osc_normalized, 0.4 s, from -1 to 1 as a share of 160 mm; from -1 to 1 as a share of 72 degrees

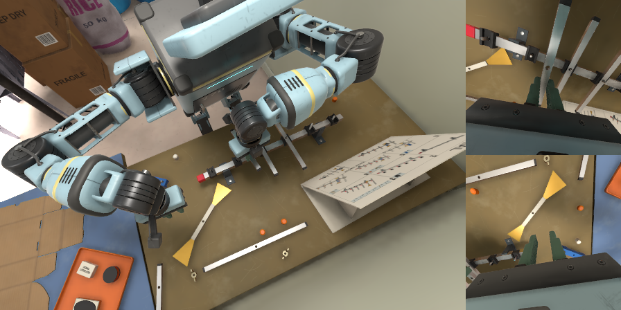R 441 -341 193, 0 0 -100, -11 -99 0, 25. L 389 -60 151, 0 1 -100, -1 100 1, 14. Base. Camera 634 -199 779, -40 13 -91, 49 87 -9

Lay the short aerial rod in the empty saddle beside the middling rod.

[0.000, 0.000, 0.000, 0.000, 0.000, 0.000, 0.55, -0.021, -0.221, -0.126, 0.001, 0.000, -0.084, 1.00, 0.000, 0.000, 0.000]
